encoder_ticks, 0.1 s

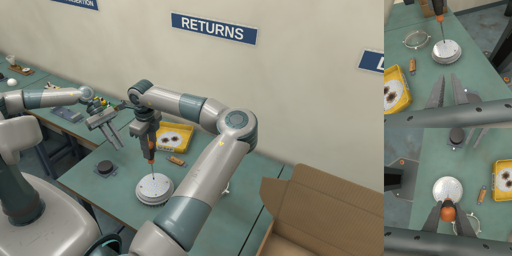R joints 106 8 -91 100 -75 87 -3, 506 80 232, 0 1 -100, 100 9 0, 32. L joints 91 67 -101 100 -46 66 -80, 539 289 135, -11 -70 -71, -99 16 0, 19. Torso joints 664. Base. Camera -49 -470 968, 65 42 -63, 54 -84 -1
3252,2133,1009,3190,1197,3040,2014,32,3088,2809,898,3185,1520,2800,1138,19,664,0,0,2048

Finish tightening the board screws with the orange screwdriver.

3225,2145,1035,3184,1174,3069,1608,0,3089,2809,899,3185,1520,2801,1139,19,664,0,0,2048
